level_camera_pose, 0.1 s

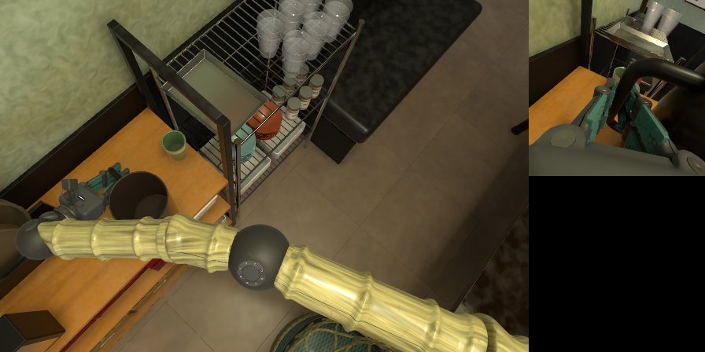R -311 905 279, 49 44 76, 85 -4 -53, 15. Camera 938, 6 95 30, 100 -6 0
R422726320549544576585496447015

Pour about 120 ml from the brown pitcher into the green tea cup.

R420726320544544578589493454000
